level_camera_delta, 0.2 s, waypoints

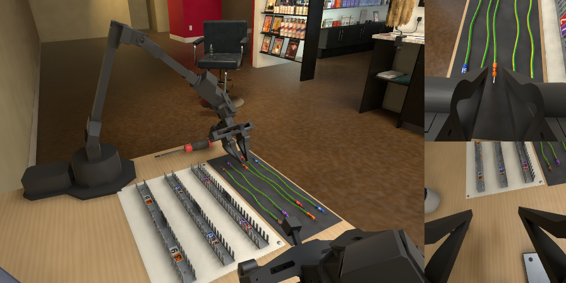R 62 342 259, -37 74 56, 90 14 41, 66. L 79 452 746, 33 77 -56, -86 -1 -51, 20. Camera 478, -1 46 89, 100 3 0

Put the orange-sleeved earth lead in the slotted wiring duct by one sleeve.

R500500500500500500500 L503510496501500501500
